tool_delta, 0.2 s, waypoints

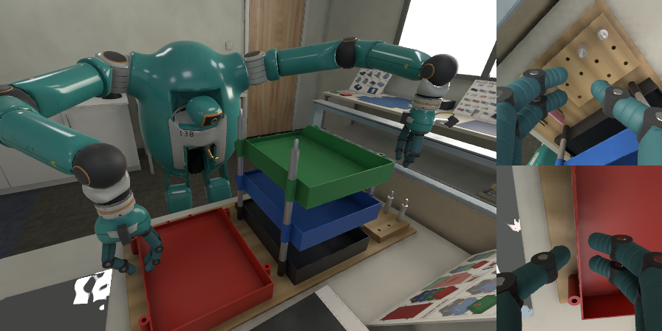R -216 416 349, 6 100 3, 88 -7 46, 16, tips 0 -17 145, 12 16 147, -12 16 146. L 450 289 617, 2 100 5, -29 6 -95, 20, tips 0 19 146, 12 -18 147, -12 -18 146. Base. Camera 516, 1 46 89, 100 -2 0

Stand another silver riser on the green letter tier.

R500500500500499500501t500499500i500500500m500501500 L500503544500500500501t500500500i500500500m500500500 B500500500
